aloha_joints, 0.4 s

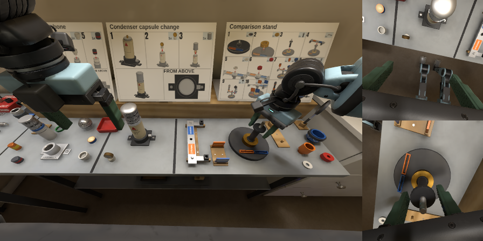R joints 141 55 -111 110 -82 80 113, 495 -282 106, 1 1 -100, 87 49 1, 53. L joints 152 50 -90 124 -62 97 -104, 383 199 262, 0 0 -100, 0 -100 0, 110. Torso joints 326. Base. Head 1 49. Camera 218 1 464, 66 1 -75, 2 -100 0
[2.648, 0.872, -1.571, 2.164, -1.076, 1.701, -1.816, 1.00, 2.461, 0.956, -1.936, 1.918, -1.431, 1.405, 1.974, 0.48, 0.326, 0.000, 0.000, 0.000, 0.018, 0.851]

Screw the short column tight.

[2.645, 0.872, -1.573, 2.166, -1.078, 1.699, -1.815, 1.00, 2.436, 0.959, -1.908, 1.915, -1.439, 1.421, 1.133, 0.48, 0.327, 0.000, 0.000, 0.000, 0.021, 0.850]
